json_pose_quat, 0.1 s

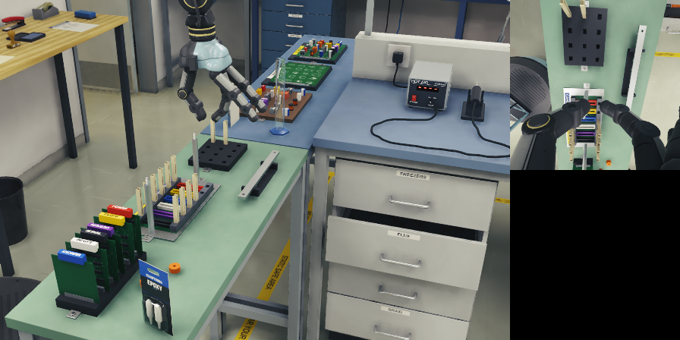R 640 -167 922, 3 -3 -100, 76 -65 4, 14, tips 0 -19 176, 30 124 157, 0 18 178, -30 124 157. Camera 258 -1472 1470, 32 83 -46, 93 -36 0
{"arm": {"position": [0.640, -0.167, 0.922], "rotation": [0.021, 0.909, 0.416, 0.005], "gripper": 0.014, "thumb": [0.000, -0.019, 0.176], "index": [0.030, 0.124, 0.157], "middle": [0.000, 0.018, 0.178], "ring": [-0.030, 0.124, 0.157]}}

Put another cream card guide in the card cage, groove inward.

{"arm": {"position": [0.668, -0.122, 0.921], "rotation": [0.015, 0.909, 0.417, 0.005], "gripper": 0.013, "middle": [0.000, 0.017, 0.178]}}
